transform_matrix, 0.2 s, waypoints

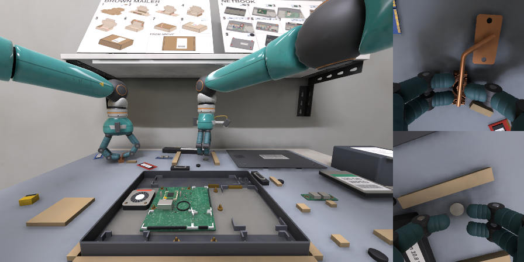R 648 -34 829, 0 0 -100, -97 26 0, 18, tips 0 -18 129, 12 17 130, -12 16 130. L 639 267 815, 0 0 -100, 43 -91 0, 10, tips 0 15 129, 12 -12 130, -12 -12 130. Base. Head 0 8. Camera 189 0 978, 99 0 -14, 0 -100 0
right matrix: -0.261 -0.965 -0.004 0.648 -0.965 0.261 0.005 -0.034 -0.004 0.005 -1.000 0.829; gripper: 0.018; thumb: 0.000 -0.018 0.129; index: 0.012 0.017 0.130; middle: -0.012 0.016 0.130
left matrix: 0.905 0.425 -0.004 0.639 0.425 -0.905 0.000 0.267 -0.004 -0.001 -1.000 0.815; gripper: 0.010; thumb: 0.000 0.015 0.129; index: 0.012 -0.012 0.130; middle: -0.012 -0.012 0.130
base: 0.000 0.000 0.000
head: -0.002 0.138

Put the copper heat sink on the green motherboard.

right matrix: -0.261 -0.965 -0.003 0.647 -0.965 0.261 0.005 -0.034 -0.004 0.005 -1.000 0.830; middle: -0.012 0.017 0.130
left matrix: 0.905 0.426 -0.004 0.639 0.426 -0.905 0.000 0.268 -0.003 -0.001 -1.000 0.821; gripper: 0.000; thumb: 0.000 0.010 0.127; index: 0.012 -0.009 0.129; middle: -0.012 -0.009 0.129
